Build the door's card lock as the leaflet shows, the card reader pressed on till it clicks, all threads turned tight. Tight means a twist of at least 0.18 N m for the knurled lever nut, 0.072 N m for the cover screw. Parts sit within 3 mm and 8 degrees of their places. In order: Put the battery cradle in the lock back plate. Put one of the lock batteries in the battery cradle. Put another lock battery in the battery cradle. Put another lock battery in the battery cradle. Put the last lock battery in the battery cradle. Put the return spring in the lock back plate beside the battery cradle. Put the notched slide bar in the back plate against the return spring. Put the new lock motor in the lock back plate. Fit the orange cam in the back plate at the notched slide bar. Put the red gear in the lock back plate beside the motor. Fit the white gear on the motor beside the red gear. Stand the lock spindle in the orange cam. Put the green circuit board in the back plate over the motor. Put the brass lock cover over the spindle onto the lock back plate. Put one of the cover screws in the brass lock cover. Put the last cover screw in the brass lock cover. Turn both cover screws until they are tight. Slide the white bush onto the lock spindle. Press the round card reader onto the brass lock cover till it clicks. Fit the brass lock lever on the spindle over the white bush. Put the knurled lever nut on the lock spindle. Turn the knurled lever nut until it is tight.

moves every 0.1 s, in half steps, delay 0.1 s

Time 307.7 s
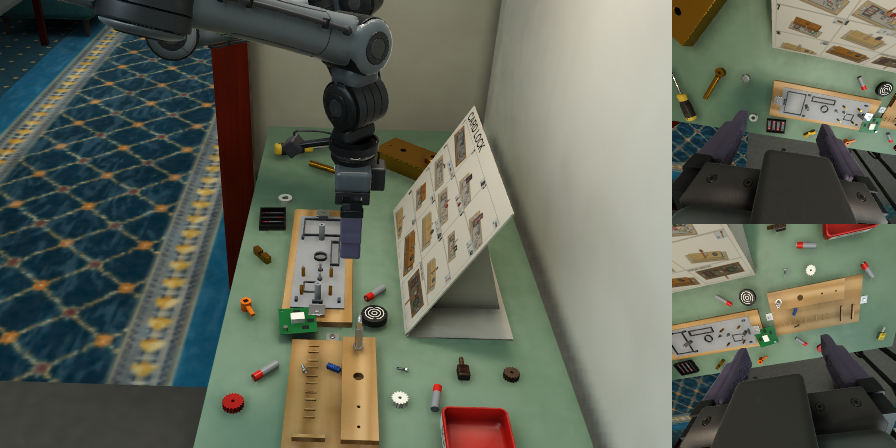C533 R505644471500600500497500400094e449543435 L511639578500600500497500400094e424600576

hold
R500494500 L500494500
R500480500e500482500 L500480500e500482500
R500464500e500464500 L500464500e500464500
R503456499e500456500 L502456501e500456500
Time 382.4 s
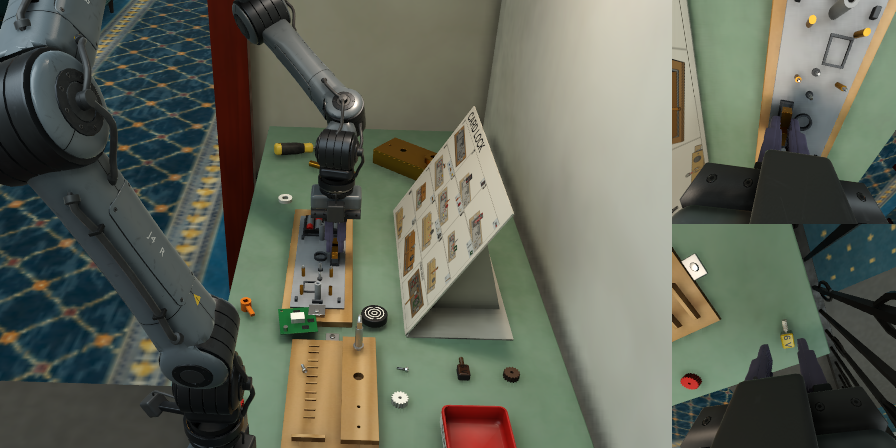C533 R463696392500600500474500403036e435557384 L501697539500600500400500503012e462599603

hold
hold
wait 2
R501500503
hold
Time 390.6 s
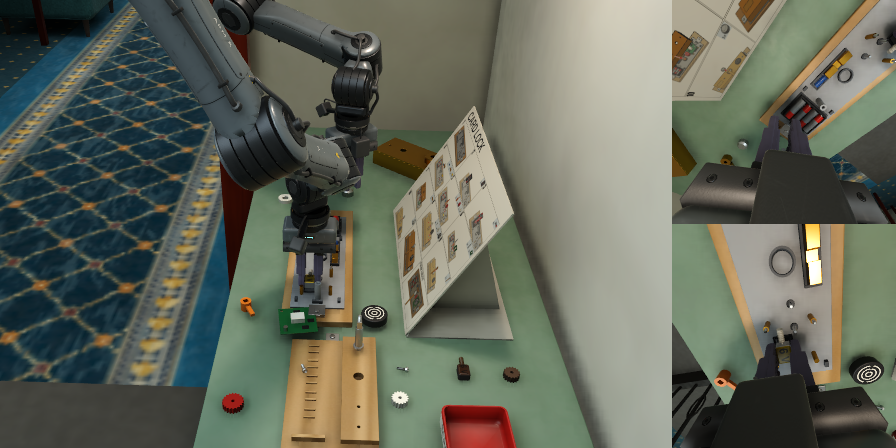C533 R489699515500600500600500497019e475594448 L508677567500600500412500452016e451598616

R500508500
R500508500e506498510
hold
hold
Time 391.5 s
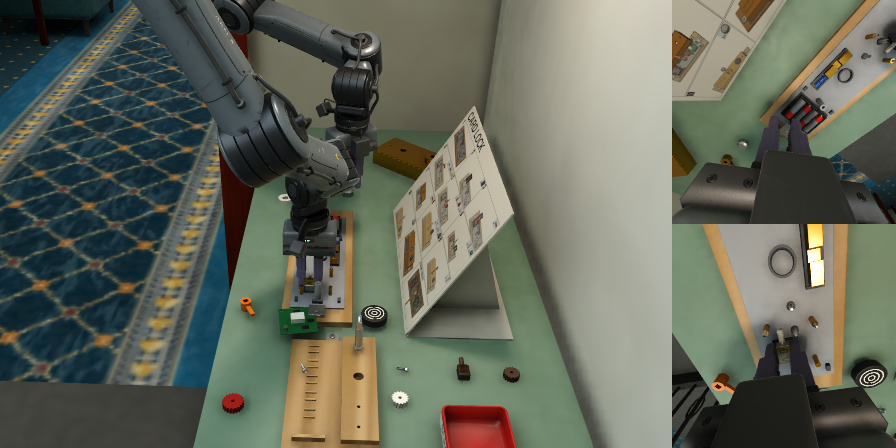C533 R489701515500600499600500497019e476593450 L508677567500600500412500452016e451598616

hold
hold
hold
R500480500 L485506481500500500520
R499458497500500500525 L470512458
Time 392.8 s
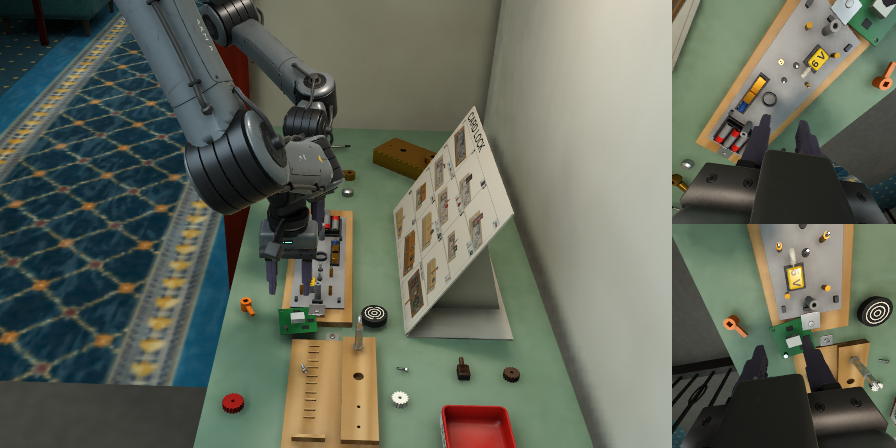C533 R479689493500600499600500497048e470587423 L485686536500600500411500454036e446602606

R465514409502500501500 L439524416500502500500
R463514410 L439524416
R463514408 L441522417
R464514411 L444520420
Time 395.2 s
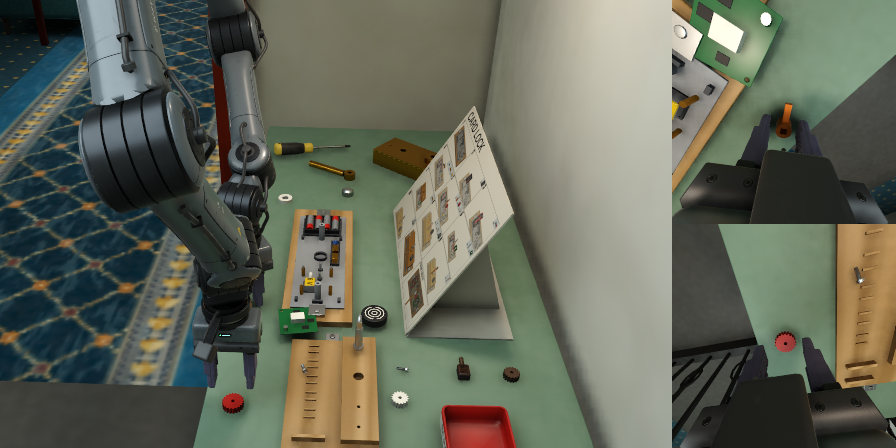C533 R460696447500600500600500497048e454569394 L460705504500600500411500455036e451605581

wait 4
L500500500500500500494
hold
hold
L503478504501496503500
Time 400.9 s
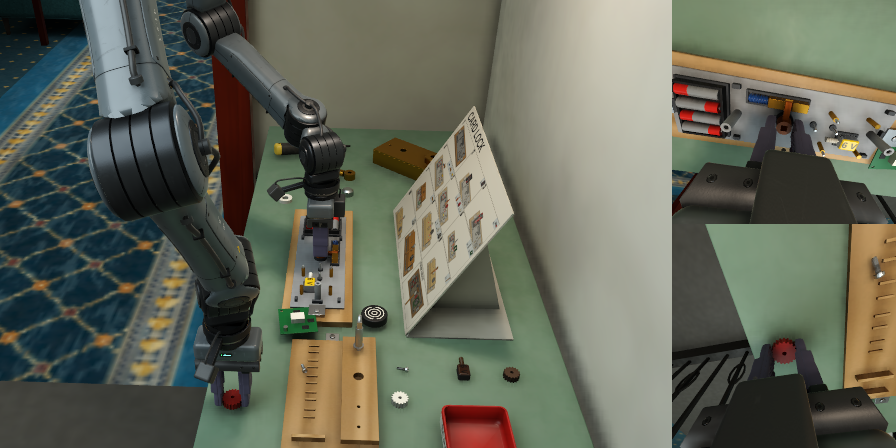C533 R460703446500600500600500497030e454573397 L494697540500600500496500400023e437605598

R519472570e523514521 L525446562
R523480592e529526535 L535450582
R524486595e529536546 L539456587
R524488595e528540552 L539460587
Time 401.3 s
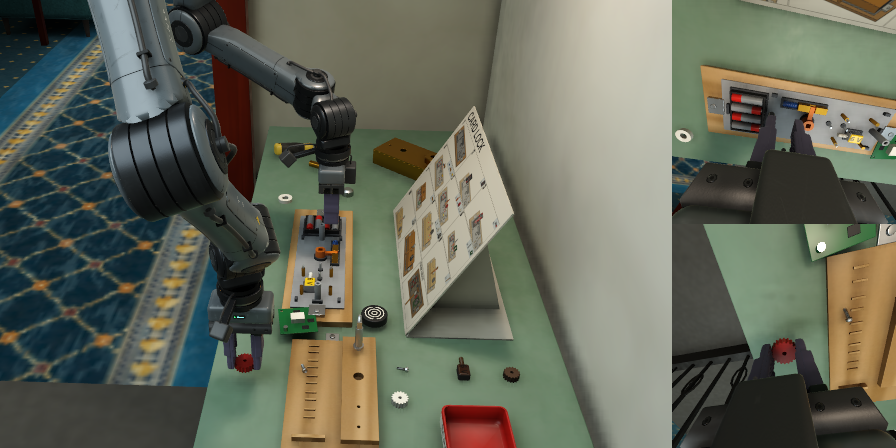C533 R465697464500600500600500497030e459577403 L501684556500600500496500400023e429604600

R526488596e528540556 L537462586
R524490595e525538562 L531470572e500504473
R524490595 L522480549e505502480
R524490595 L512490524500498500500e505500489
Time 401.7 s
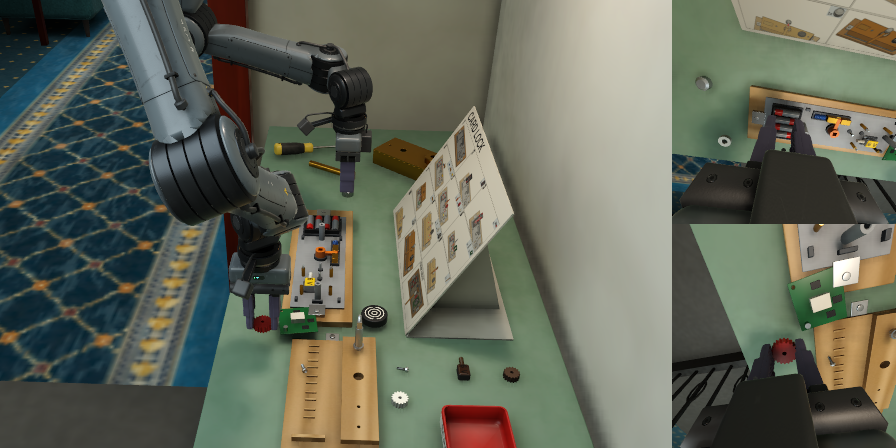C533 R470695482500600500600500497030e464584413 L507678570500600500496500400023e427605595

R524490595 L504496506e504500497
R522492594
R523492597
R522492594
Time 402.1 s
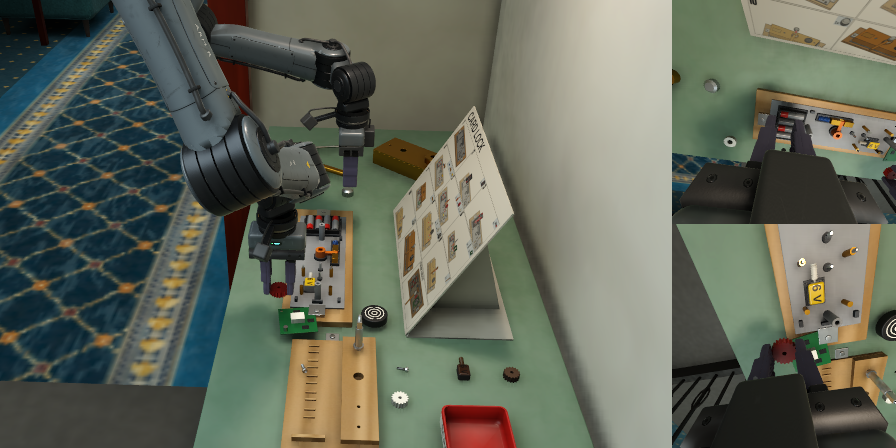C533 R476693503500600500600500497030e468591429 L508677572500600500497500400023e428605594

R522492589
R516494571
R512496548
R506498523
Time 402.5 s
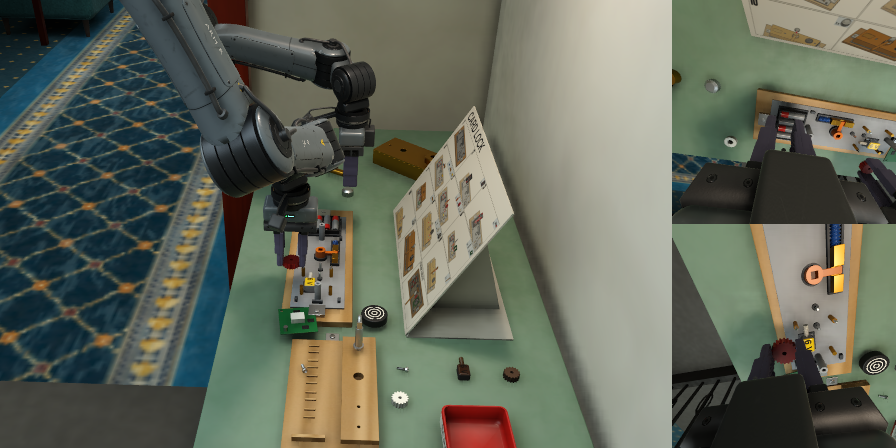C533 R480691521500600500600500497030e471596447 L508677572500600500497500400023e428605594

hold
hold
hold
B504502500
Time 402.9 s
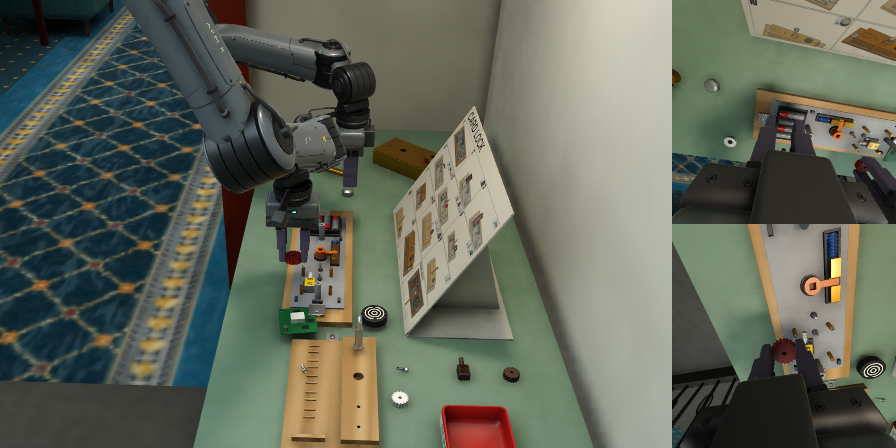C533 R481691523500600500600500497030e471596450 L508677572500600500497500400023e428605594

B515508500
B527514500
B531516500
B525513500
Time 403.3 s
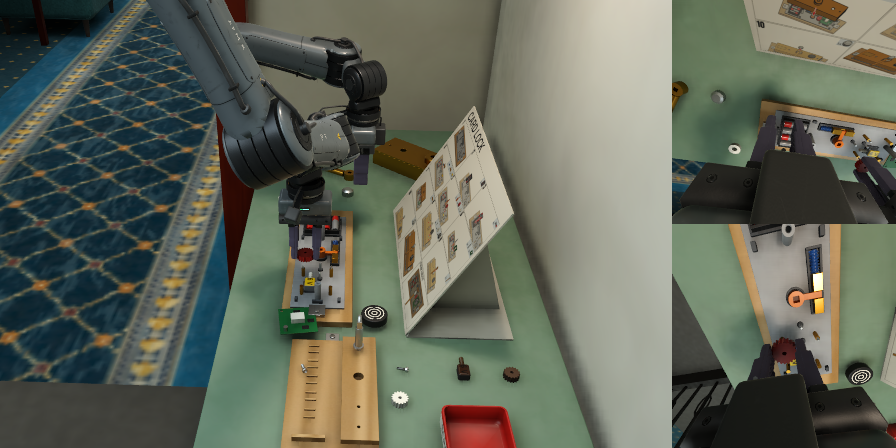C533 R489691526500600500600500497030e477596453 L516677576500600500497500400023e434605597

B512507500
hold
hold
hold
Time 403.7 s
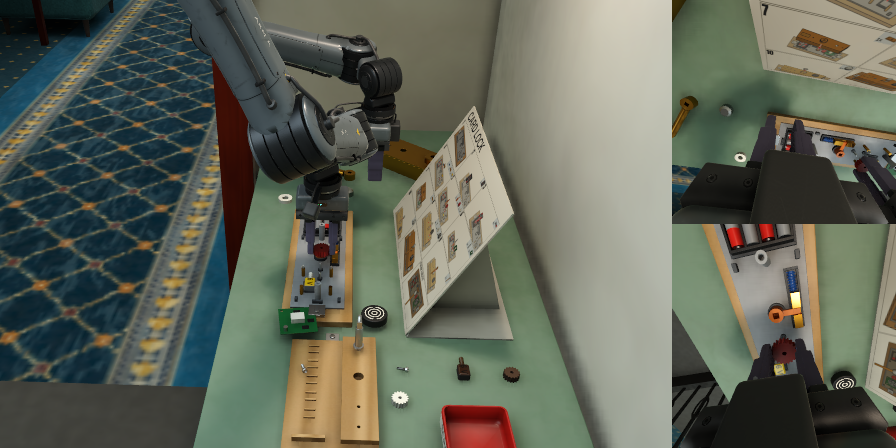C533 R494691529500600500600500497030e484596457 L521677578500600500497500400023e441605600

hold
hold
hold
R500510500
R501518498
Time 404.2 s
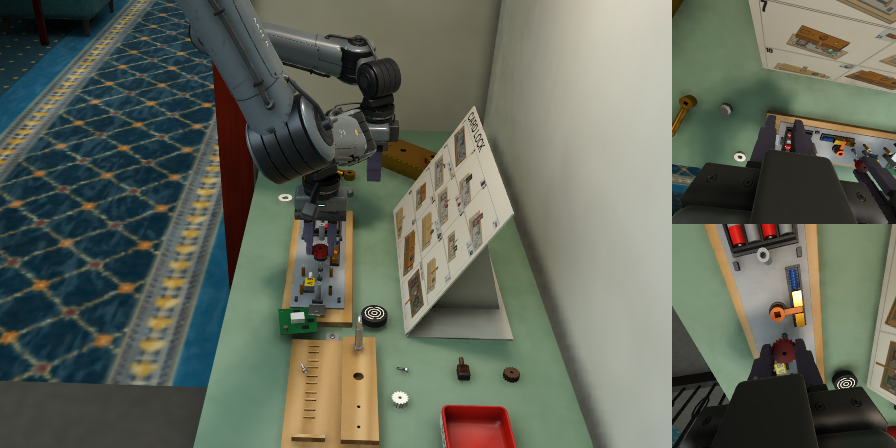C533 R494691529500600500600500497030e484596456 L521677578500600500497500400023e440605600

R501520498
R500518500
R500510500
hold
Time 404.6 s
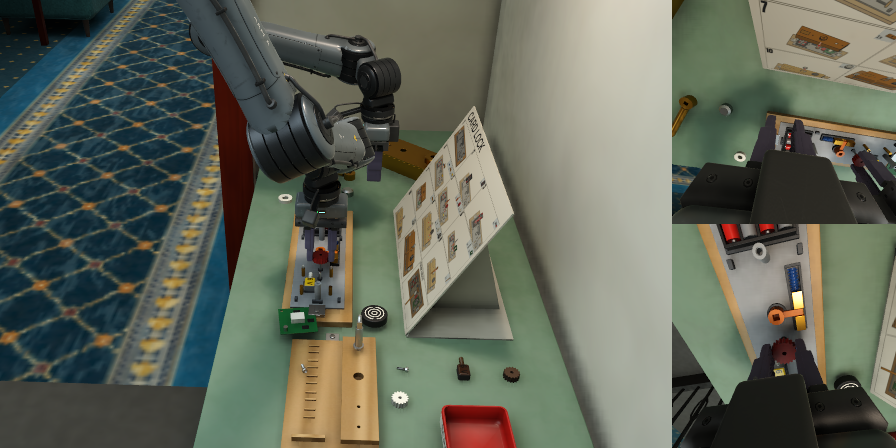C533 R494695529500600500600500497030e484596457 L521677578500600500497500400023e440605600

R500500500
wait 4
R497500501
hold
hold
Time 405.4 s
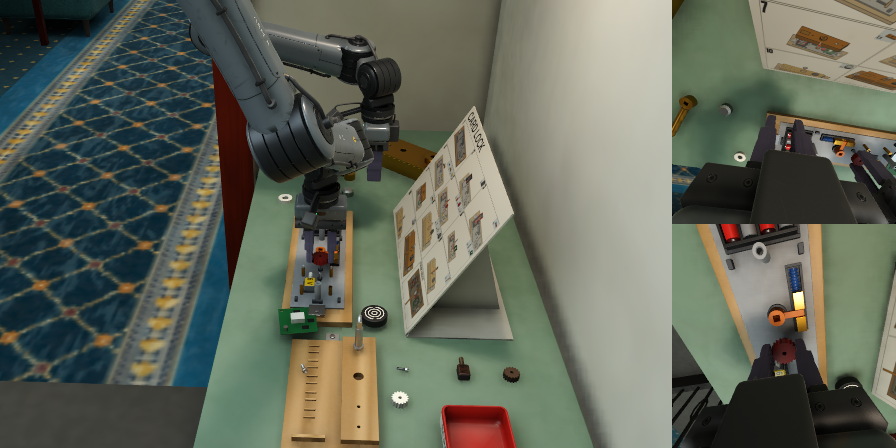C533 R493696529500600500600500497030e484596457 L521677578500600500497500400023e440605600

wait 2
R501504498
R503508499
R502508501
R502508501
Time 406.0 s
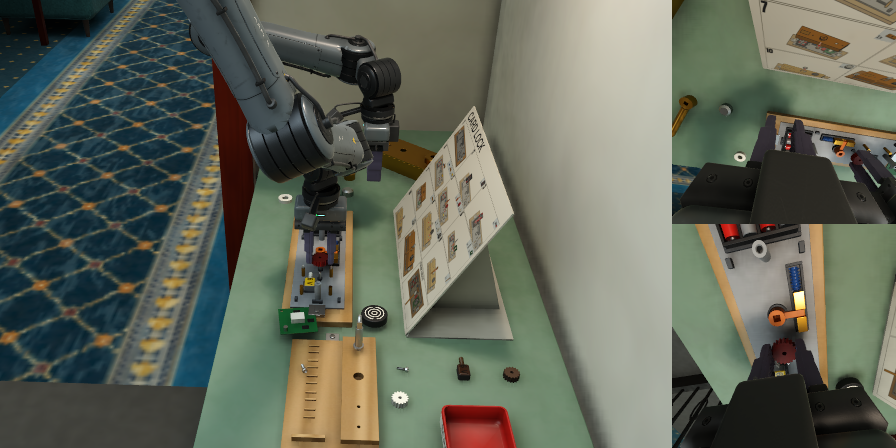C533 R494696529500600500600500497030e484596458 L521677578500600500497500400023e440605600

R500510500
R500510500
R500510500
R500508500
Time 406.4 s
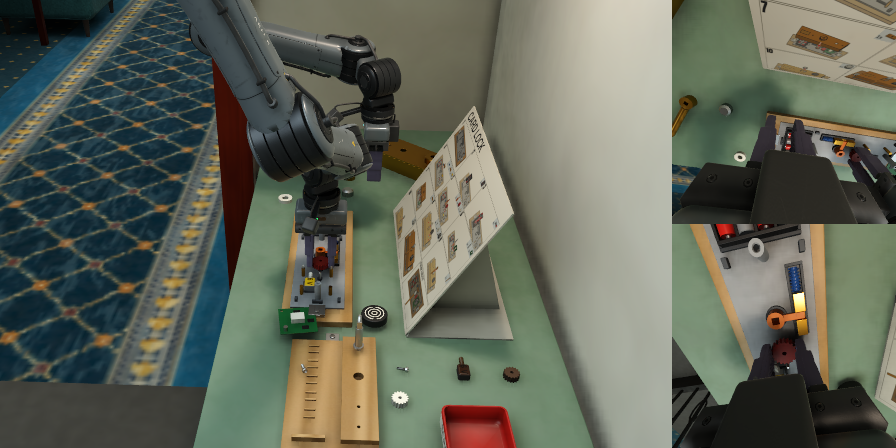C533 R494699529500600500600500497030e484596458 L521677578500600500497500400023e440605600

R498508499
R498508499
R500506500
hold
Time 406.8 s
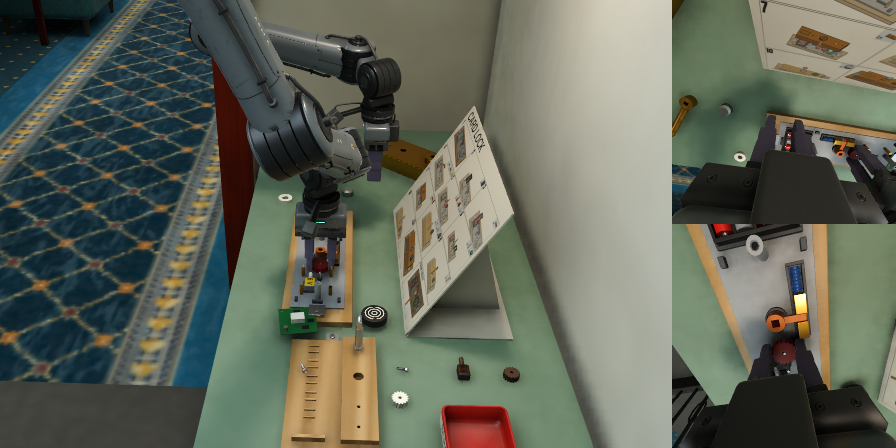C533 R494700529500600500600500497030e484596459 L521677578500600500497500400023e440605600

hold
R500500500500500500504
hold
hold
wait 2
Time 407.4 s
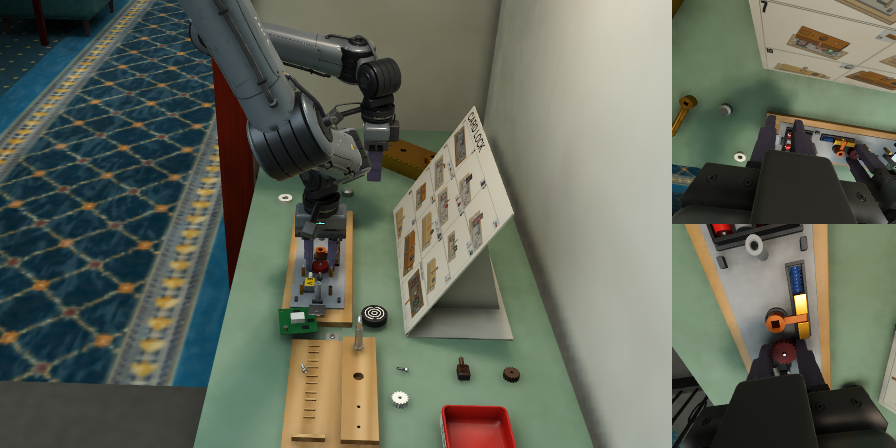C533 R494701529500600500600500497034e484597459 L521677578500600500497500400023e440605600

hold
R500480500 L508502511500514500532
R504460497500500500507 L518504527500530500500
R521458479 L530506542500546500500
R539466462500502500500 L536510549500560500500
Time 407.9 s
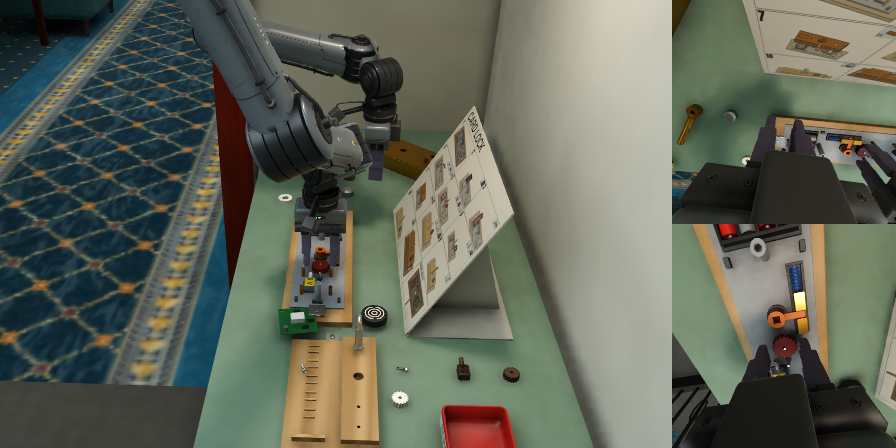C533 R494696528500600500600500497041e484596457 L523677581500600500486500401023e443605601

R556478441500504500500 L540510554500566500500
R563490429500506500500 L539510556500566500500
R562500421500506500500 L537510555500566500500
R557504417500506500500e517474448 L537510556500566500500
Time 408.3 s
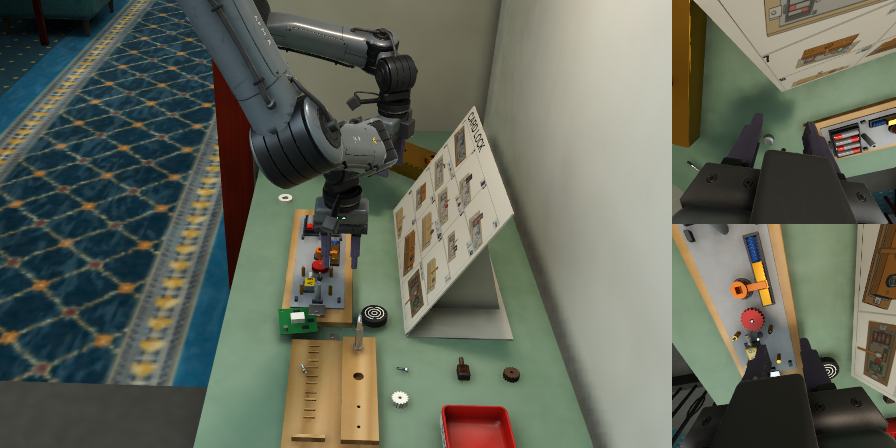C533 R505691516500600500600500494041e486593447 L531680592500600500442500419055e455603611

R555504413500506500500 L538508557500566500500
R549504411500506500500 L540508554500564500500
R541504409500506500500 L537510555500564500500
R538504407500506500500 L537510555500566500500
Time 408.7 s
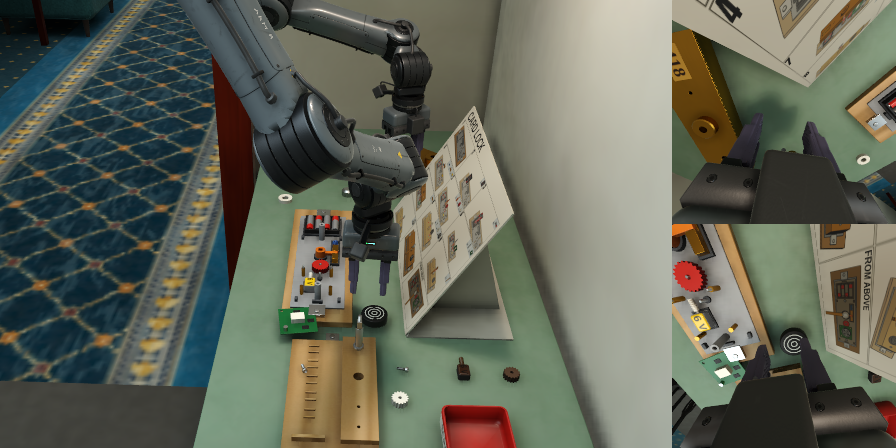C533 R517692495500600500599500489041e488586433 L541682606500600500407500463055e470595626

R534504405500506500500 L539510556500566500500
R529504403500506500500 L539510556500566500500
R521504401500506500500 L537508555500566500500
R516506401500504500500 L539508556501566498500
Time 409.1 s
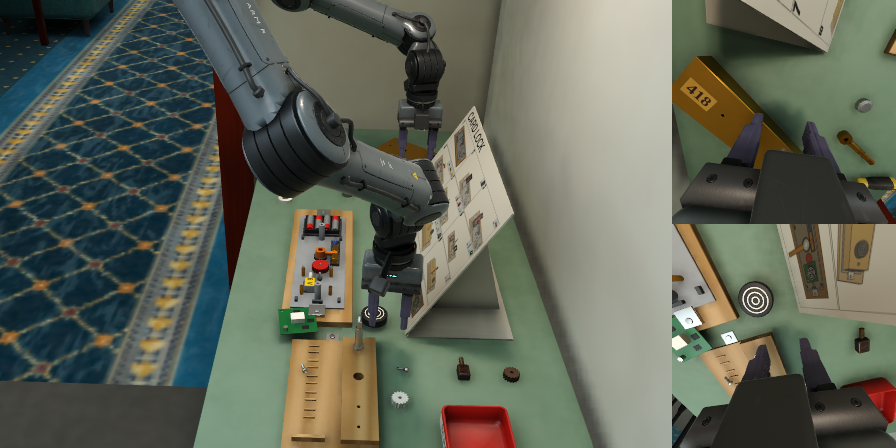C533 R524693476500600500599500485041e487582424 L549684617499600500400499507055e479590631

R512508401500504500500 L539508556501566498500
R505510406500506500500e488476462 L537510552500562500500
R500510424 L529508541500550500500
R501508449500502500500 L520504528501534498500
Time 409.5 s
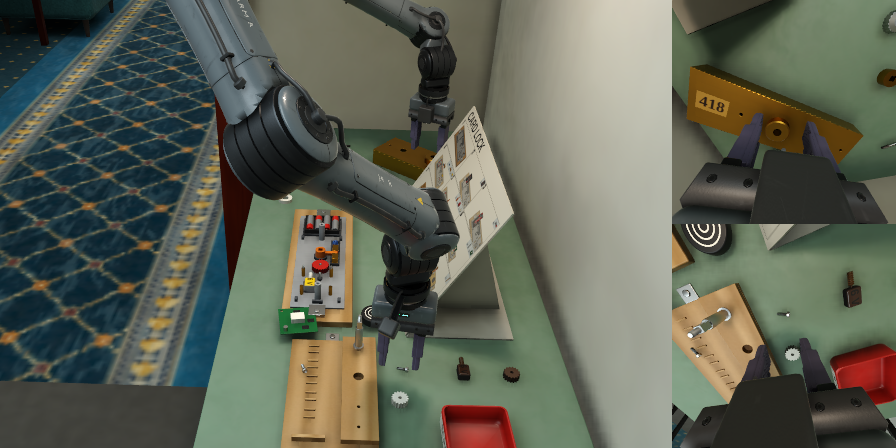C533 R526694454500600500598500481041e483577415 L557686629500600500415500553055e490582632

R499506475500502500500 L508502515501518498500
R499502493 L502500505
hold
hold
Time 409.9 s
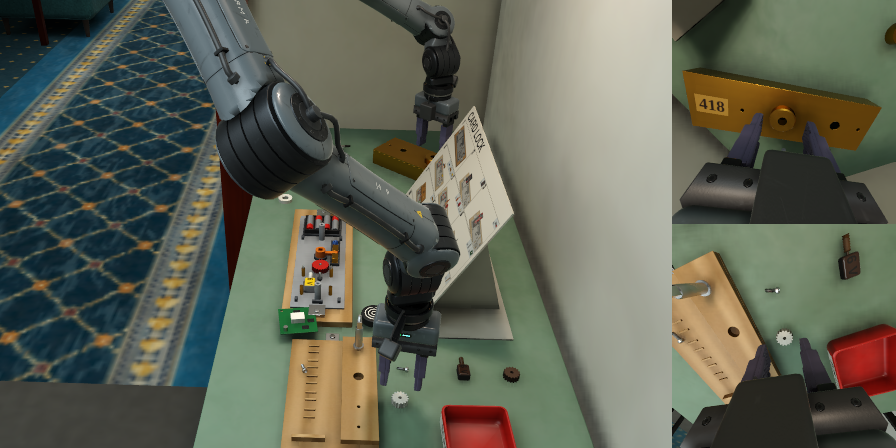C533 R526696447500600500598500480041e482575413 L560687633501600500425500566055e494580632

hold
hold
R500512496
R500526491
R499532493
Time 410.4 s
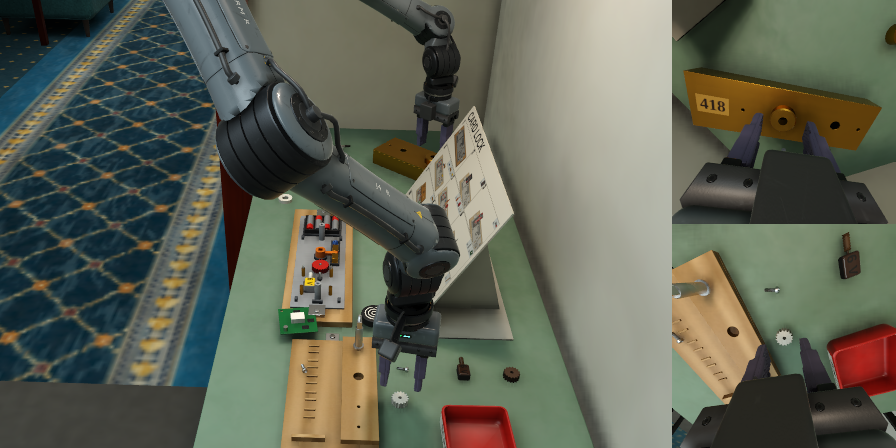C533 R526696447500600500598500480041e482576413 L560687633501600500425500566055e494580632

R499532497
R501528498
R500522500
R500512500
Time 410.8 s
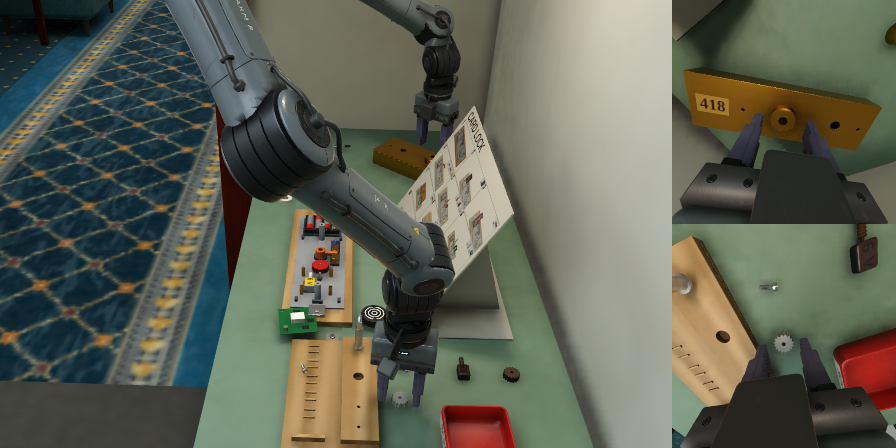C533 R526703446500600500598500480041e483579417 L560687633501600500425500566055e494580632

hold
hold
R500500500500500500480
hold
hold
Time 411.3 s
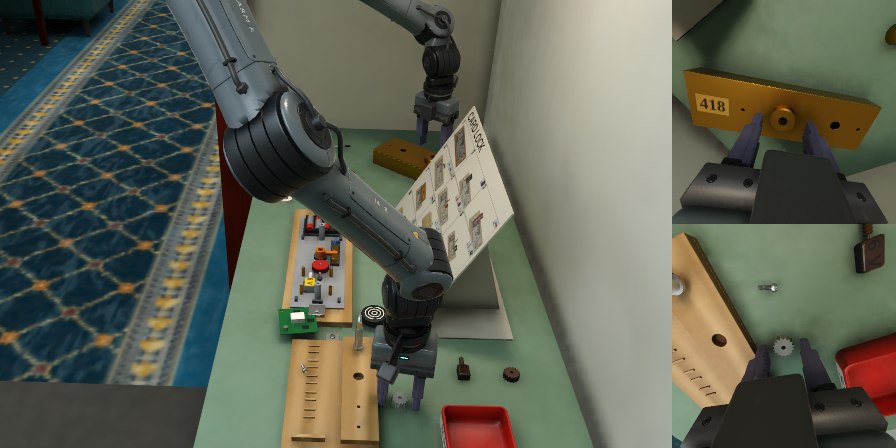C533 R526705446500600500598500480041e483580418 L560687633501600500425500566055e494580632

hold
hold
R500500500500500500496
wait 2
R499478506
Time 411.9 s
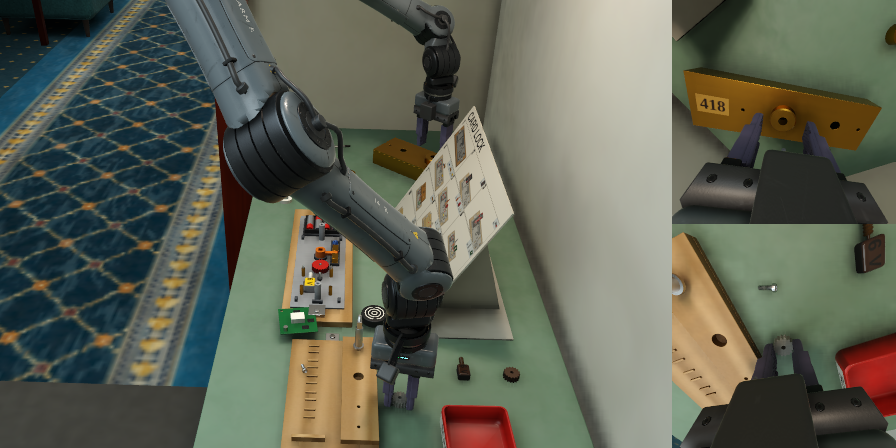C533 R526705446500600500598500480024e483580418 L560687633501600500425500566055e494580632

R500460518500502500500
R499464547500506500500
R495476580500510500500
R489484602500512500500
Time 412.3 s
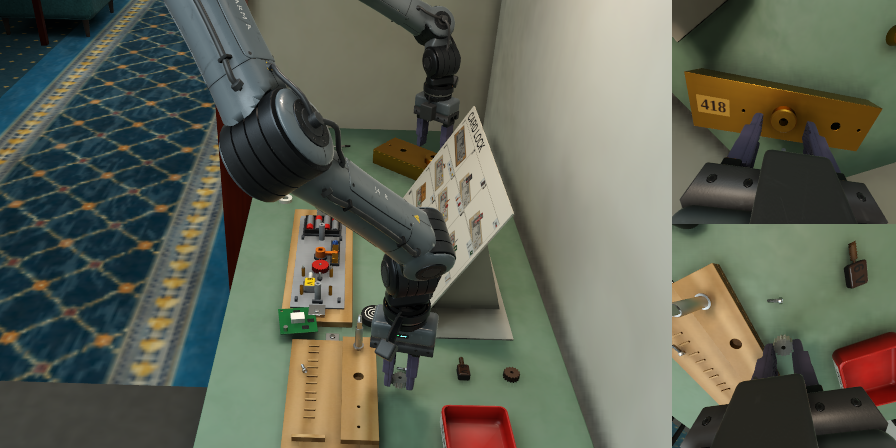C533 R526698453500600500597500477024e482578416 L560687632501600500425500566055e494580632

R484488604500512500500
R478488603500512500500e511522541
R473486603500512500500
R466486599500514500500
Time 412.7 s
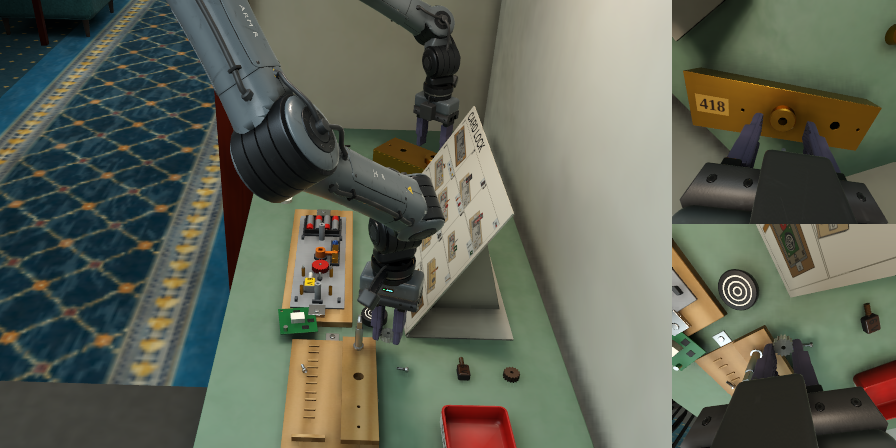C533 R522695476500600500595500468024e484583424 L560687633501600500425500566055e494580632

R457488595501514503500
R450488591500512500500
R446486589500512500500
R439488586500512500500
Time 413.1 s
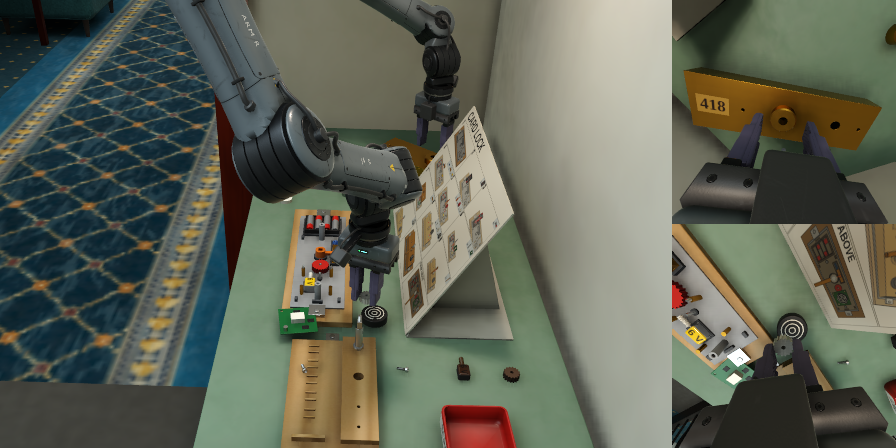C533 R512692497500600500591500458024e483589433 L560687633501600500425500566055e494580632

R434488583500512500500
R427494578500512500500
R430504568500512500500e478524540
R450518546500508500500e489514530
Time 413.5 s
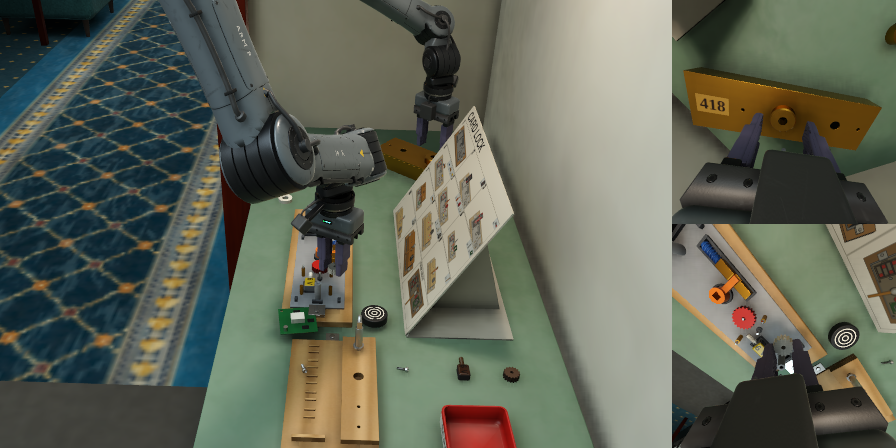C533 R498691515500600500587500450024e478596443 L560687633501600500425500566055e494580632

R475526523
R492520507
hold
hold
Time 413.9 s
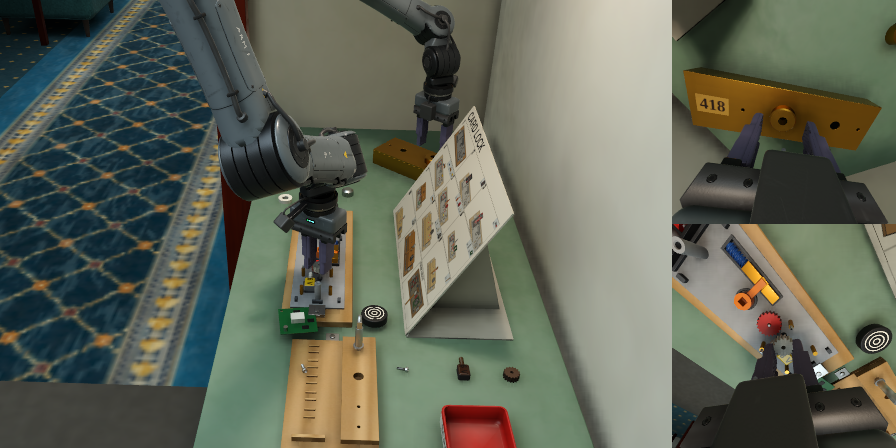C533 R492695520500600500585500448024e476598448 L560687633501600500425500566055e494580632

hold
R501502498500502500500
R501506498
R498508499
R499508502502500501500
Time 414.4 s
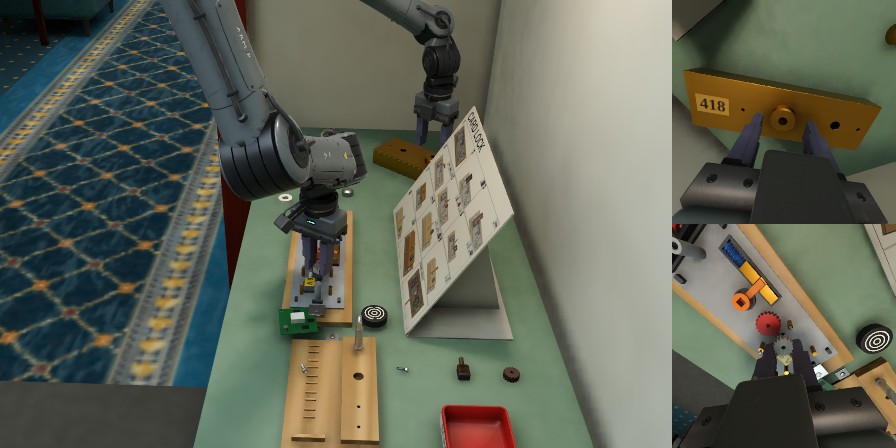C533 R493695520500600500585500447024e476598448 L560687633501600500425500566055e494580632

R500508500
R501508498
R500508500
R500510500
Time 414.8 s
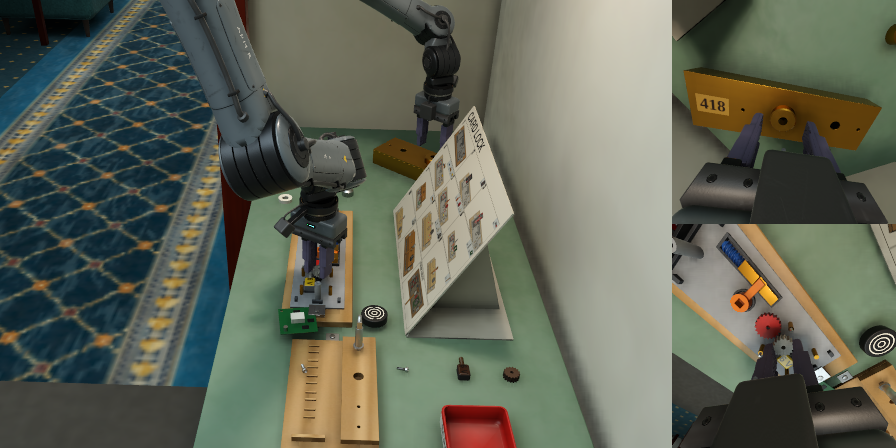C533 R493697520500600501585501447024e476598448 L560687633501600500425500566055e494580632

R500510500
R500508500
R500506500
hold
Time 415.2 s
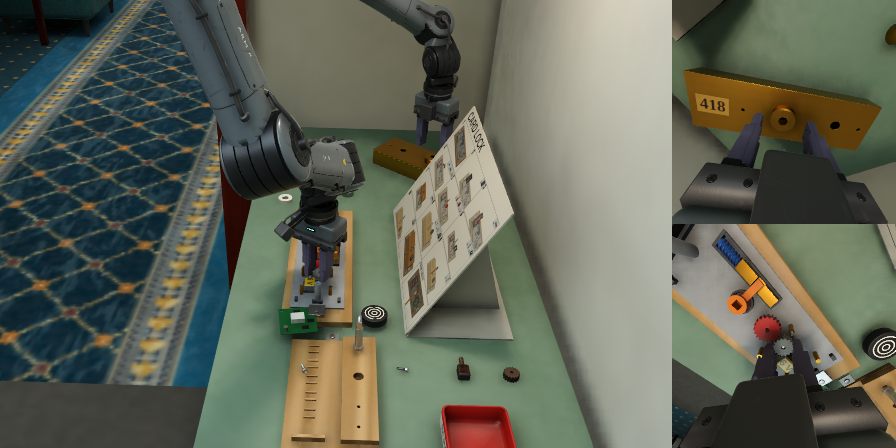C533 R493699520500600501585501447024e476598449 L560687633501600500425500566055e494580632

hold
hold
R500500500500500500510
R500500500500500500504
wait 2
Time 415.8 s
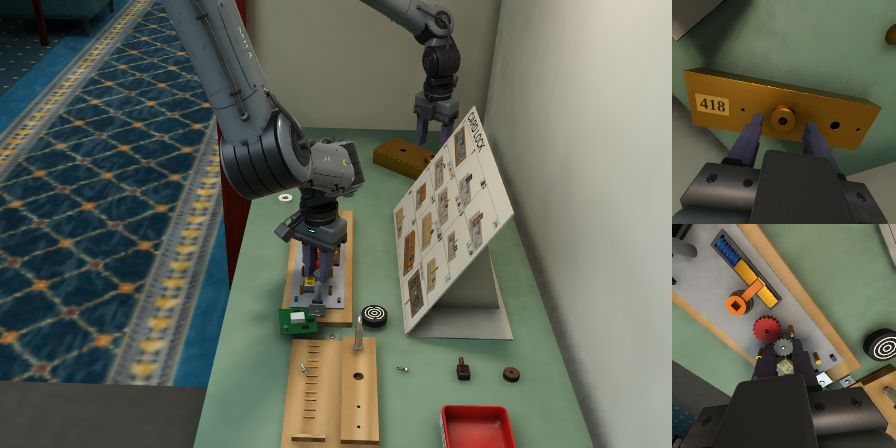C533 R493699520500600501585500447029e476598449 L560687633501600500425500566055e494580632

hold
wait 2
R499478497
R502456492500498500500
R515450465500488500500
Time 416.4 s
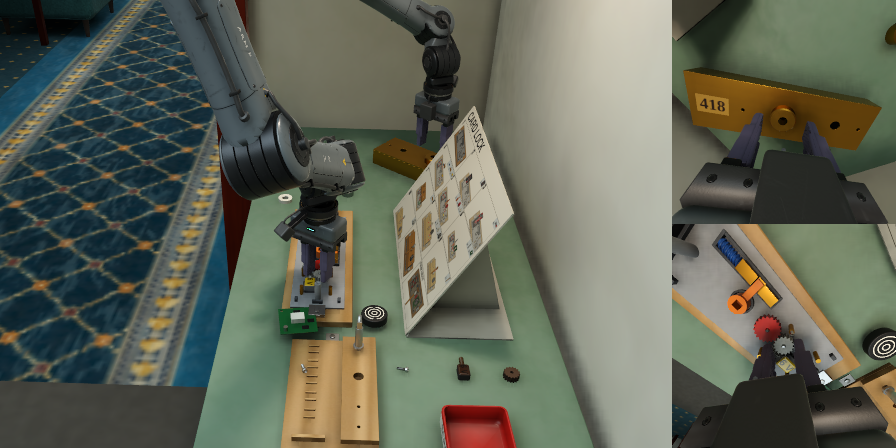C533 R492697520500600501585501447028e476598448 L560687633501600500425500566055e494580632

R526452439500480500500
R537460418498474499500
R539470410498470499500
R538476407499468502500
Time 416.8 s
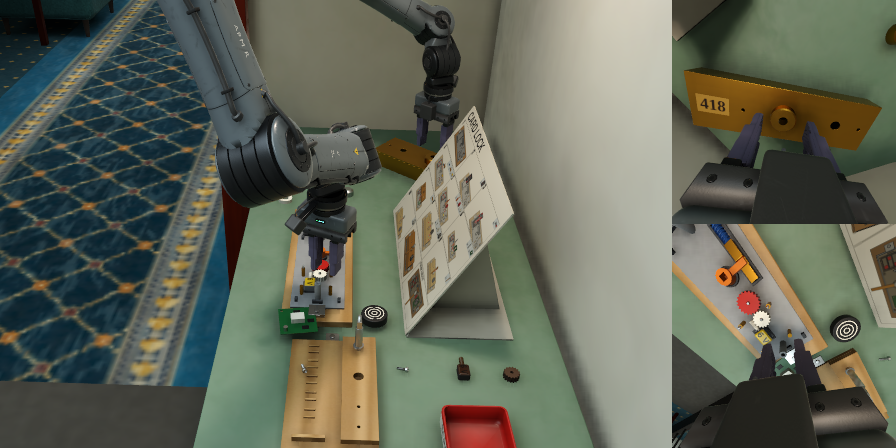C533 R497687508500600500591500459028e477594436 L560687633501600500425500566055e494580632

R538478407499468502496e521450432
R539478408500468500500
R538478411500470500500
R527482428500476500500
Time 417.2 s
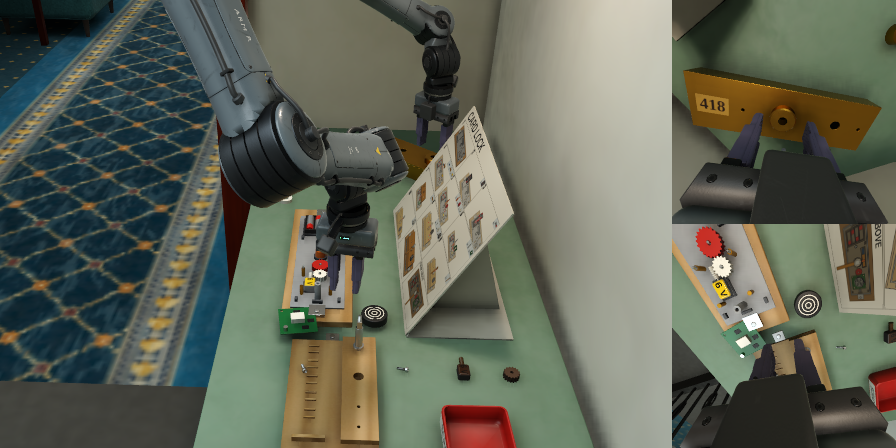C533 R506682487500600500598500483027e481583421 L560687633501600500425500566055e494580632

R521488450500484500500
R510494476500492500500
hold
hold
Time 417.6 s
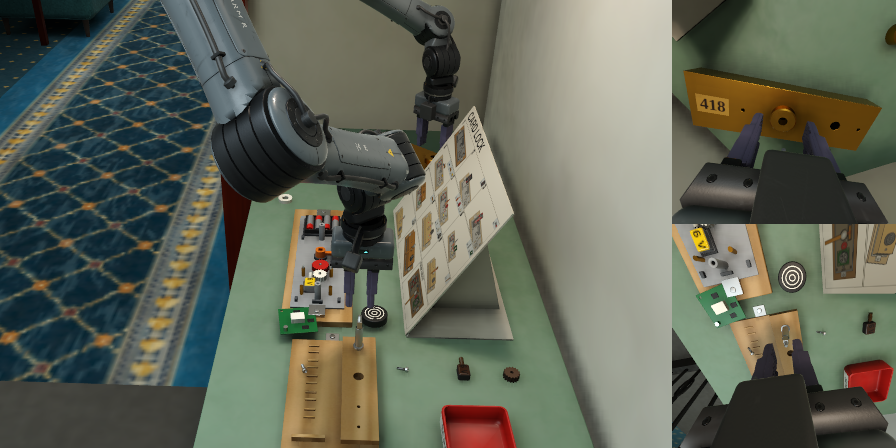C533 R510679475500600500600500496024e481577414 L560687633501600500425500566055e494580632

hold
R501518494
R503536490500498500500
R501540494
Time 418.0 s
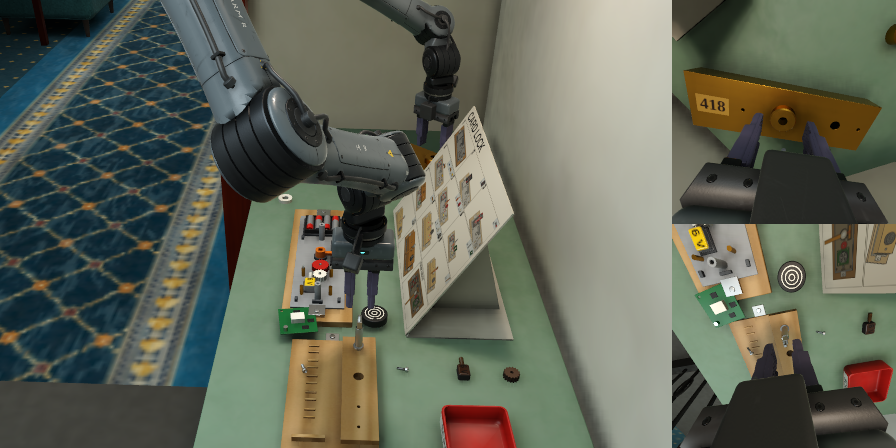C533 R510680475500600500600500496024e480577414 L560687633501600500425500566055e494580632

R501536498
R501532498
R500528500
R500516500
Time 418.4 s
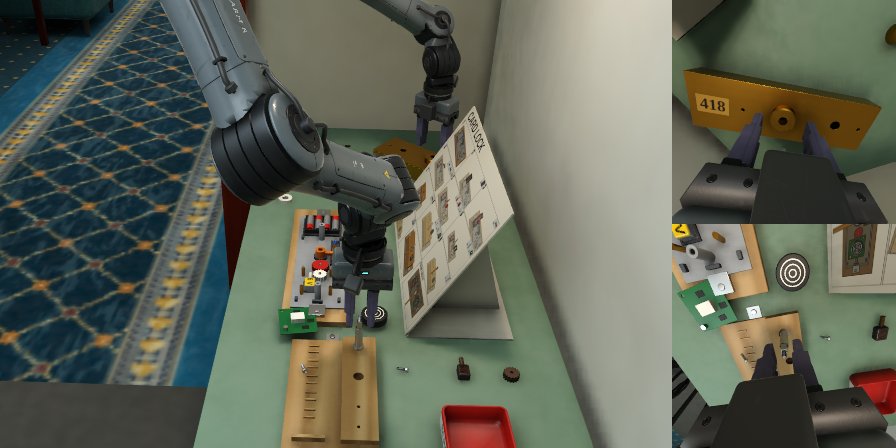C533 R511688474500600500600500497024e480580416 L560687633501600500425500566055e494580632

hold
hold
R500500500500500500476
hold
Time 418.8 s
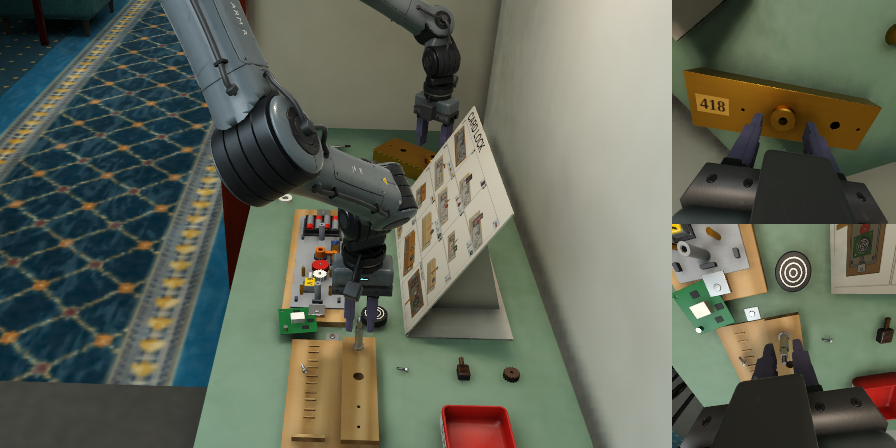C533 R511691474500600500600500497024e480580417 L560687633501600500425500566055e494580632

hold
hold
hold
hold
hold
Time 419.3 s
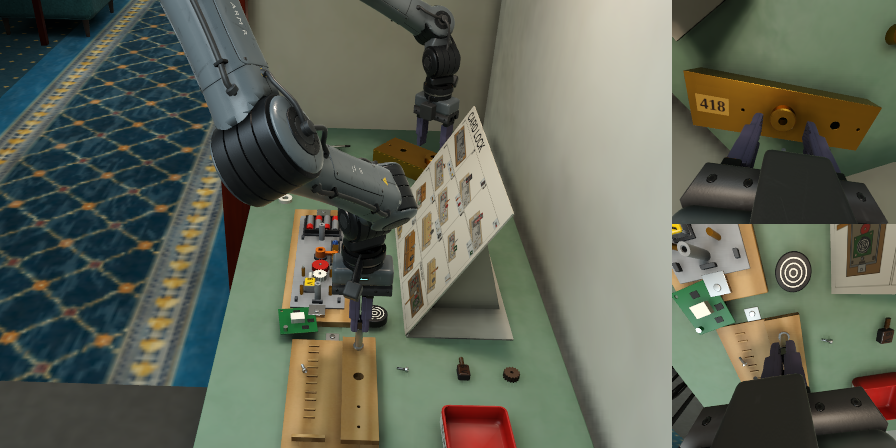C533 R511691474500600500600500497007e480580417 L560687633501600500425500566055e494580632

hold
R499480502
R498462508
R492462534
R483470565
